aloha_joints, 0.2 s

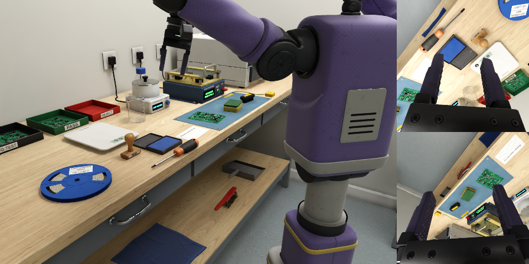R joints 151 -17 -145 29 -6 115 -145, 325 33 627, 1 0 -100, 0 100 0, 68. L joints 20 121 -9 121 111 -92 15, 226 349 445, -5 21 -98, 13 97 20, 43. Torso joints 472. Camera -594 454 603, 91 -19 -38, -20 -98 1
[0.355, 2.112, -0.161, 2.106, 1.930, -1.598, 0.262, 0.64, 2.635, -0.300, -2.538, 0.510, -0.101, 2.010, -2.523, 1.00, 0.472]

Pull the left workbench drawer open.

[0.317, 2.053, -0.307, 2.279, 1.701, -1.464, 0.387, 0.60, 2.636, -0.299, -2.538, 0.511, -0.101, 2.009, -2.523, 1.00, 0.472]
